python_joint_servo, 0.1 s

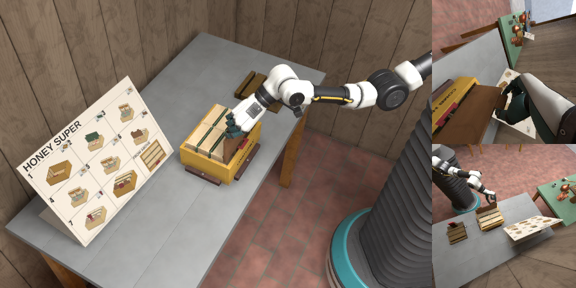R joints 53 -10 54 1 -57 -63, 741 -134 215, 48 -38 -79, 59 81 -3, 20, tips 14 22 124, 15 70 125, 7 45 63, -10 43 56, -22 42 50. Torso joints 402. Base. Camera 898 726 1163, -8 -65 -76, -99 12 0
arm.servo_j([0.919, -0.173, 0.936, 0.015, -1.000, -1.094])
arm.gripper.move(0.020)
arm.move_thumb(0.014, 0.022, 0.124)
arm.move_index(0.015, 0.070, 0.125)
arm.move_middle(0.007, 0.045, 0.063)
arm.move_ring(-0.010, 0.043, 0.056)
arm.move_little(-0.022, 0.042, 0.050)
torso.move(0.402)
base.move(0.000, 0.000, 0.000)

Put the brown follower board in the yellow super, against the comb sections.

arm.servo_j([0.913, -0.171, 0.915, 0.015, -0.973, -1.098])
arm.gripper.move(0.005)
arm.move_thumb(0.015, 0.046, 0.118)
arm.move_index(0.018, 0.048, 0.119)
arm.move_ring(-0.010, 0.044, 0.056)
